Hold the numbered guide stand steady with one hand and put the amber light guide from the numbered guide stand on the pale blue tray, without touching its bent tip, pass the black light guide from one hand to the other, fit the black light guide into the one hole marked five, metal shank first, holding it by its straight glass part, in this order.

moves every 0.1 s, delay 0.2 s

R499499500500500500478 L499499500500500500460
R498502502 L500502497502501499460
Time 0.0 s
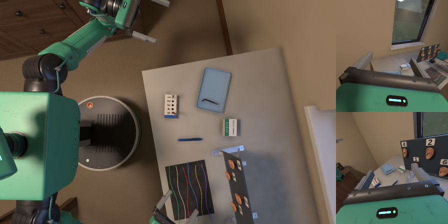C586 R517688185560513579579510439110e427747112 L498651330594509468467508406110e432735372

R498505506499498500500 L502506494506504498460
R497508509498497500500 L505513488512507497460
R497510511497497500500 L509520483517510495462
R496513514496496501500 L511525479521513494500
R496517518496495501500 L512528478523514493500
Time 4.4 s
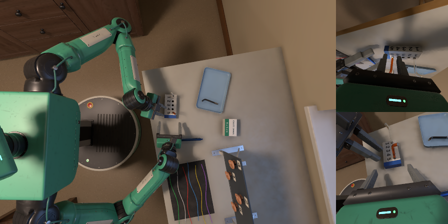C586 R504755255503559580600500496088e446756145 L499751269555582484528500596028e445737362

R501509513 L516502498e505503494
R501511515 L517502497e506501494
R500510514 L516502497e506500494
R500507511 L513503497
R499504506 L507502498
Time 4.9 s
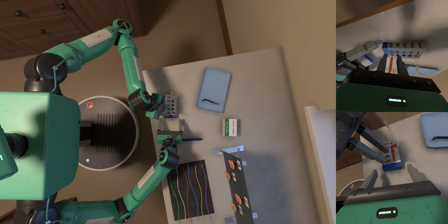C586 R505759260502559580600500497088e447757149 L506752268555582484528500596028e446737361

hold
L499499499
hold
hold
R500499499
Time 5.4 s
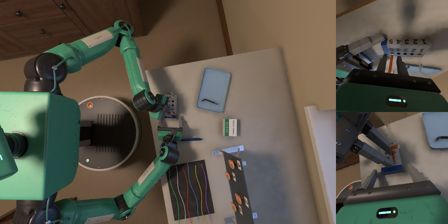C586 R505761263502559580600500497088e447758151 L509753267555582484528500596028e448737359

hold
R500499499
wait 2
R499499499500500500460
R499499499500500500460
R499499500500500500460
R499499500500500500460
R499499500500500500490
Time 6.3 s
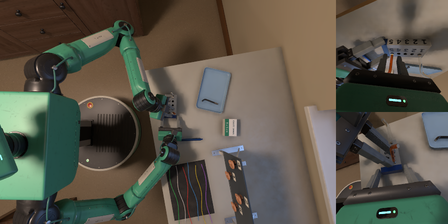C586 R506761263502560580600500497060e447758151 L509753267555582484528500596028e448737359

R499499499500500500490
R499499499500500500490
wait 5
R499499500
hold
R498499500
hold
hold
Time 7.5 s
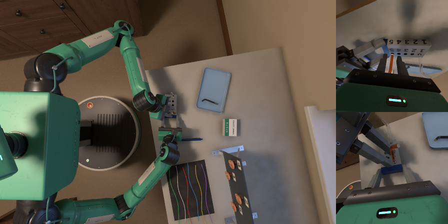C586 R506761263502560580600500497060e447758151 L509753267555582484528500596028e448737359

hold
L500499500500500500472
hold
hold
L499499499
hold
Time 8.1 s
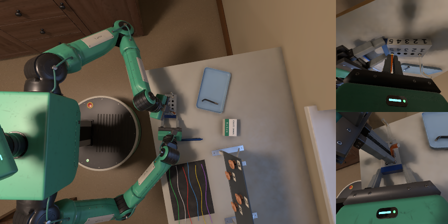C586 R505761263502560580600500497060e447758151 L510753267555582484528500596007e448737359

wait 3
L498499499
hold
hold
L499499499500500500500
hold
L499498499
L499493499
L499486499
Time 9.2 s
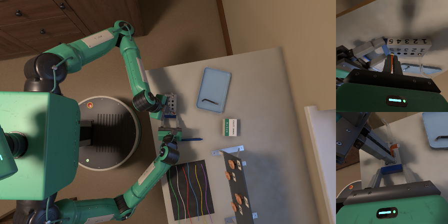C586 R505761263502560580600500497060e447758151 L509753267555582484528500596006e448737359

L499479499
L500475500500499500500
L505471505497495503500
L510472513494491507500e509492498
L517481521491486512500
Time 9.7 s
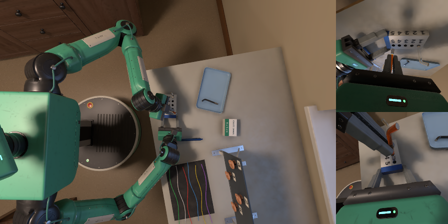C586 R505761263502560580600500497060e447758151 L510744268555582485526500596006e451735359

L521493526489482515500
L523499528488480516500
L523500527488480516500
L523500525488479516500e501503497
L523501523488479516500e503504493
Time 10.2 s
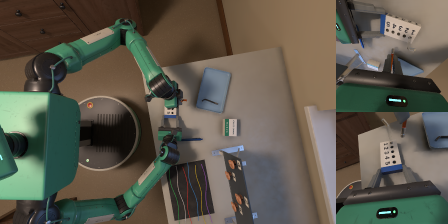C586 R505761263502560580600500497060e447758151 L520738280538590481495522597006e453731360

L523502521487480516500
L523502520488480515500
L523502519488480515500
L523502517488480516500
L524502515487480516500e511495493
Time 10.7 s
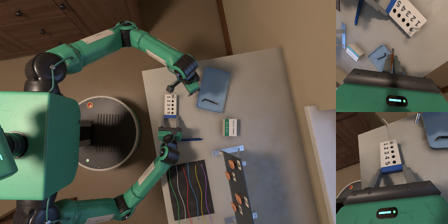C586 R505761263502560580600500497060e447758151 L532739292519594470452535580006e455732357

L524503514487479516500e511491497
L524503513488479516500
L524503512488480515500
L524505510488480515500
L524505509488479515500
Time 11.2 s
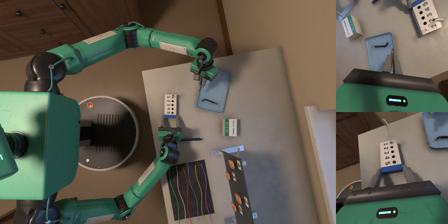C586 R505761263502560580600500497060e447758151 L545741300505588453417530547006e460730354

L524506506487479516500
L524507506488480515500
L522511505489482514500
L519516504491485511500
L511520502495491506500
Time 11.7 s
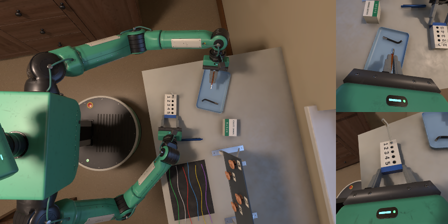C586 R505761263502560580600500497060e447758151 L559745304502575434401509508006e466728347

L503519501498496502500
L499512500500499500500
hold
L499499499
hold
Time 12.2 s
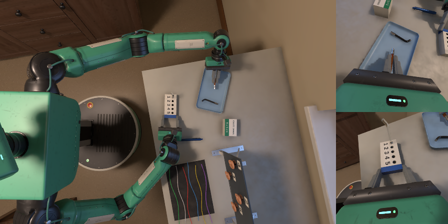C586 R505761263502560580600500497060e447758151 L563753305503571429400501496006e468729344

hold
L498501499
L498503498
L497504498
L497504498
L497504498499500501500
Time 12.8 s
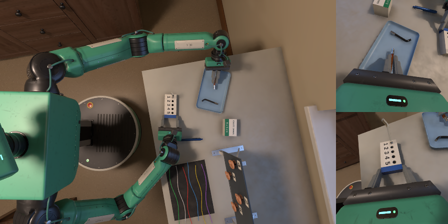C586 R505761263502560580600500497060e447758151 L563754305503571429400501497006e468729344

L498504498
L499504498500500500500
L499502499
hold
hold
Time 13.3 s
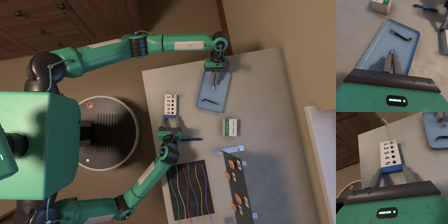C586 R505761263502560580600500497060e447758151 L562757304502570429400500496006e467730343

L499499499500500500522
hold
hold
hold
hold
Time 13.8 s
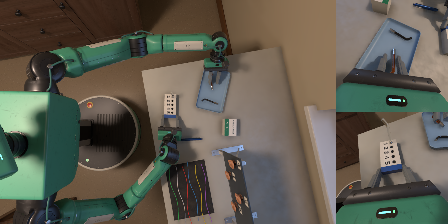C586 R505761263502560580600500497060e447758151 L562758304503570429400500496028e467731343

hold
R499499499500500500516 L499491501
R499498499 L499483502501501499500e504496498
R499493495 L497476498503505496500
R499486490 L496476491506510492500
R499474484e504494492 L495482483509516488500
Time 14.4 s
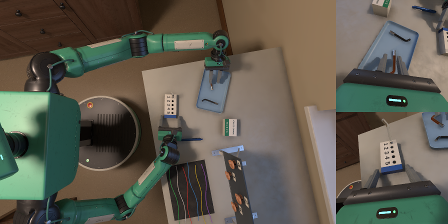C586 R505761263502560580600500497076e447758151 L562753305503571429400501498028e468730343

R500463482500500499500e509490491 L495491478510520486500
R505453488498500494500e520483496 L494496476511521485500
R512449498495500488500e530477503 L494497477512521484500
R520450508491501482500e536472511 L495498480512522484500
R525455513489502477500 L496498482511522484500
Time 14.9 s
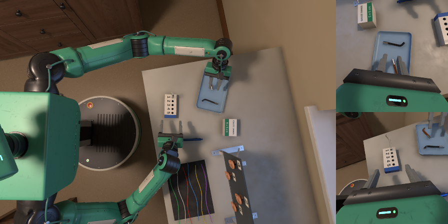C586 R507743257506561579600494497076e451753147 L560747295500582442408522531028e470727342

R526459514489503476500 L496498484511521484500
R523463512490502478500 L495498485511521484500
R518471509493502484500 L496498486511521484500
R512480506495501489500 L496498487511521485500
R505490503498501494500 L497499490511521485500
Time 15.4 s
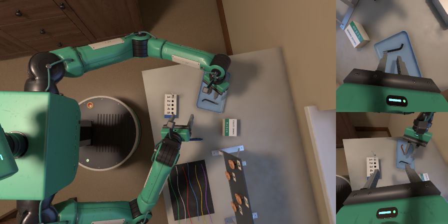C586 R520722263534567566590456498076e470737154 L558747286507591460437535569028e471726342

R501496500 L497499492511521484500e499500503
R499499499500500500500 L497499493511521484500e497501504
L496499493512521484500e497500505
L497500496512521484500
L497501498511521484500
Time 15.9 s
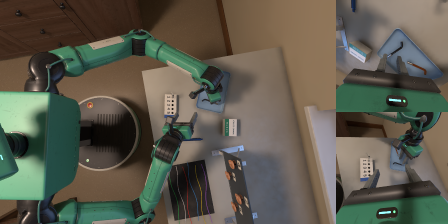C586 R522718264539567564587450499076e473733156 L557747282522594474479531593028e470725344

L498500499511521484500
L497501500511521484500
L497503500510520485500
L497506501509517487500
L498512501506511492500
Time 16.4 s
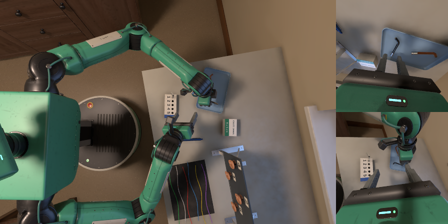C586 R522718264539567564587450499076e473733156 L556748282541589482523510597028e466724351

L499516499503505497500
L499512499e497508497
hold
hold
hold
